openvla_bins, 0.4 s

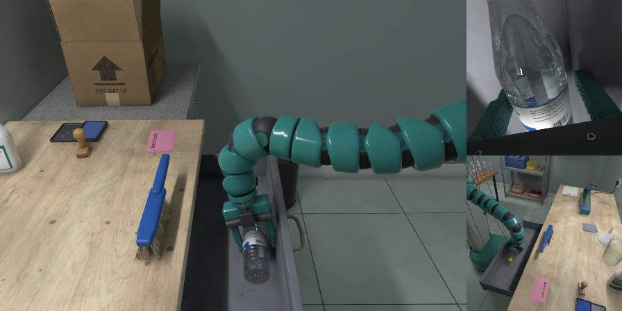R 59 219 903, 26 91 34, 96 -22 -15, 70. Camera 1456, -1 -84 -55

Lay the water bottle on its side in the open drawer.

127 125 127 128 128 128 161
